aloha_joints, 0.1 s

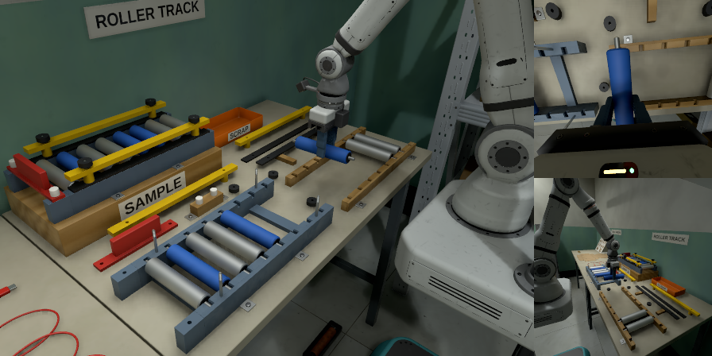R joints -7 16 129 -1 34 6, 445 44 137, 0 -1 -100, 4 -100 1, 33. Torso joints 539. Base. Camera -51 850 622, 55 -65 -52, -75 -66 2
[-0.122, 0.279, 2.260, -0.023, 0.602, 0.098, 0.30, 0.539, 0.000, 0.000, 0.000]

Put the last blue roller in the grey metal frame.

[-0.287, 0.301, 2.226, -0.009, 0.614, 0.251, 0.22, 0.540, 0.000, 0.000, 0.001]
